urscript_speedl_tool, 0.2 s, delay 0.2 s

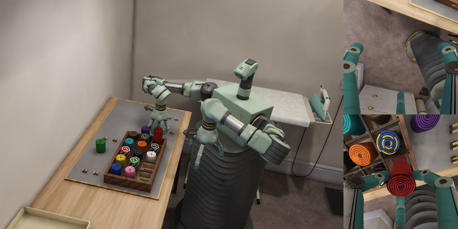R 33 1067 1471, 0 100 0, 88 0 48, 49, tips 0 -32 146, 28 16 146, -28 16 146. L 227 887 1073, 0 100 0, -60 0 80, 142, tips 0 82 147, 71 -41 147, -71 -41 147. Base. Camera 2014, 6 54 84, 99 -10 0

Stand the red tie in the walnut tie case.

speedl(in_tool([0.000, 0.000, 0.013, 0.00, 0.00, 0.00]), a=5) # right
rq_move(194) # right
set_thumb([0.000, 0.000, 0.000]) # right
set_index([0.000, 0.000, 0.000]) # right
set_middle([0.000, 0.000, 0.000]) # right
speedl(in_tool([0.000, 0.000, 0.000, 0.00, 0.00, 0.00]), a=5) # left
rq_move(0) # left
set_thumb([0.000, 0.000, 0.000]) # left
set_index([0.000, 0.000, 0.000]) # left
set_middle([0.000, 0.000, 0.000]) # left
set_base([0.000, 0.000, 0.00])
